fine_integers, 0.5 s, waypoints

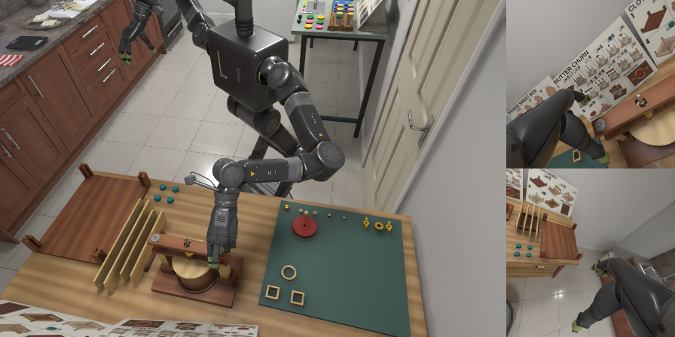R 272 -317 437, 0 0 -100, 100 0 0, 96, tips 15 -12 123, 21 106 124, 4 106 125, -13 107 122, -28 104 102. L 508 464 251, 4 1 -100, -79 -61 -4, 96, tips 15 13 123, 24 -106 124, 6 -106 125, -10 -41 66, -21 -39 59. Base. Camera 696 861 1042, -42 -52 -74, -74 67 -4
27162,-31740,43704,-22201,-22209,-2,9600,1495,-1203,12306,2111,10565,12424,395,10633,12532,-1254,10668,12163,-2815,10436,10223,50831,46441,25107,-27956,13701,-433,9600,1505,1257,12286,2368,-10583,12427,643,-10592,12547,-955,-4071,6581,-2143,-3855,5900,0,0,0

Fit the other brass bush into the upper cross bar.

27198,-31754,43693,-22202,-22210,-20,9600,1492,-1200,12307,2113,10562,12425,393,10631,12533,-1256,10666,12164,-2816,10434,10224,49206,47090,27605,-27957,13700,-434,7090,1506,-293,12438,2356,-8721,12554,635,-8814,12543,-956,-4073,6597,-2124,-3856,5903,-9,7,0
